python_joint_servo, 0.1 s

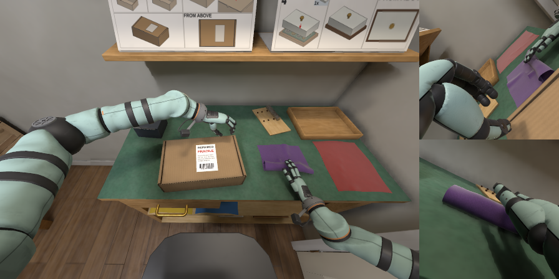R joints -11 72 -35 128 -40 -45 142, 368 -296 -15, 51 32 -80, 86 -20 47, 25, tips 47 87 62, 22 120 81, 3 128 85. L joints 79 42 -69 92 126 -40 -33, 495 -62 144, 2 -39 -92, -3 92 -39, 29, tips 12 -19 104, 18 -60 105, 3 -60 105. Torso joints 221. Base. Head 0 43. Camera 153 -1 538, 62 0 -79, 0 -100 0
right.servo_j([-0.186, 1.253, -0.617, 2.226, -0.693, -0.783, 2.482])
right.gripper.move(0.025)
right.move_thumb(0.047, 0.087, 0.062)
right.move_index(0.022, 0.120, 0.081)
right.move_middle(0.003, 0.128, 0.085)
left.servo_j([1.378, 0.725, -1.210, 1.597, 2.200, -0.695, -0.574])
left.gripper.move(0.029)
left.move_thumb(0.012, -0.019, 0.104)
left.move_index(0.018, -0.060, 0.105)
left.move_middle(0.003, -0.060, 0.105)
torso.move(0.221)
base.move(0.000, 0.000, 0.000)
head.move(-0.002, 0.751)

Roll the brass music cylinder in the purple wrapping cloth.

right.servo_j([-0.187, 1.246, -0.618, 2.217, -0.703, -0.777, 2.485])
right.move_thumb(0.046, 0.087, 0.062)
right.move_index(0.023, 0.120, 0.081)
left.move_thumb(0.013, -0.019, 0.104)
left.move_index(0.018, -0.059, 0.105)
head.move(-0.003, 0.751)
